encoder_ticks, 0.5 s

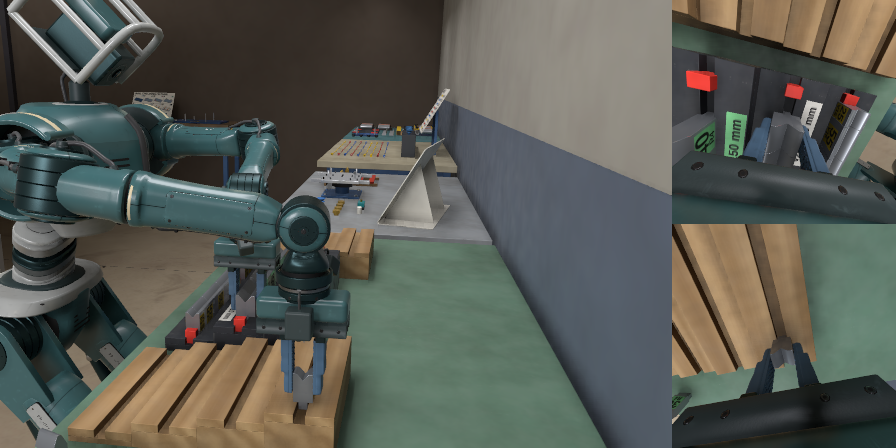R joints 98 51 -109 60 -80 82 -82, 557 -439 95, 1 0 -100, 100 0 1, 26. L joints 94 -10 -102 75 -82 79 -6, 402 -137 72, 0 0 -100, -100 0 0, 36. Torso joints 341. Base. Camera 665 -1099 470, -11 96 -24, 99 11 3
3166,2631,813,2736,1142,2978,1112,26,3120,1933,891,2900,1110,2946,1976,36,341,0,0,2048

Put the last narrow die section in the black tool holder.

3214,2641,813,2780,1142,3017,1145,16,3124,1936,894,2903,1113,2949,1976,51,342,0,0,2048
